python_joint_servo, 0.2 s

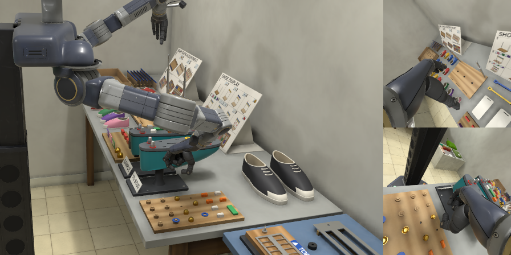R joints 42 84 -109 80 129 -77 -105, 404 -147 103, -4 4 -100, -67 74 6, 13, tips 17 27 106, 17 67 108, 6 44 74, -10 40 66, -21 39 59. L joints 56 100 -57 54 44 -104 53, 540 558 429, -1 0 -100, -34 -94 0, 96, tips 15 12 123, 21 -106 124, 4 -106 125, -13 -107 122, -28 -104 102. Torso joints 642. Base. Camera -43 -1451 753, 33 88 -33, 94 -33 6
right.servo_j([0.732, 1.466, -1.907, 1.388, 2.252, -1.339, -1.841])
right.gripper.move(0.013)
right.move_thumb(0.017, 0.027, 0.106)
right.move_index(0.017, 0.067, 0.108)
right.move_middle(0.006, 0.044, 0.074)
right.move_ring(-0.010, 0.040, 0.066)
right.move_little(-0.021, 0.039, 0.059)
left.servo_j([0.978, 1.750, -0.997, 0.942, 0.762, -1.810, 0.928])
left.gripper.move(0.096)
left.move_thumb(0.015, 0.012, 0.123)
left.move_index(0.021, -0.106, 0.124)
left.move_middle(0.004, -0.106, 0.125)
left.move_ring(-0.013, -0.107, 0.122)
left.move_little(-0.028, -0.104, 0.102)
torso.move(0.642)
base.move(0.000, 0.000, 0.000)

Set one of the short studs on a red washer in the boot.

right.servo_j([0.680, 1.366, -1.954, 1.281, 2.195, -1.308, -1.911])
right.move_index(0.018, 0.067, 0.108)
right.move_ring(-0.010, 0.040, 0.065)
left.servo_j([0.981, 1.747, -0.997, 0.948, 0.761, -1.810, 0.931])
torso.move(0.644)
